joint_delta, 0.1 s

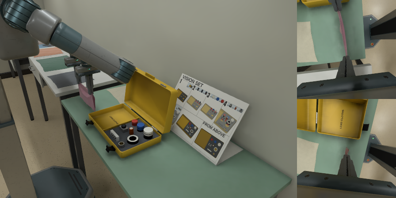R joints 53 25 -90 128 -127 98 11, 361 -59 129, 0 0 -100, -100 2 0, 2. L joints 51 36 -87 132 52 -95 3, 362 128 129, 0 0 -100, -100 2 0, 2. Torso joints 912. Base. Camera -88 -1262 743, 52 72 -47, 81 -58 1

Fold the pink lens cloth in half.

R500500500500500500500498 L500500500500500499500498 B500500500
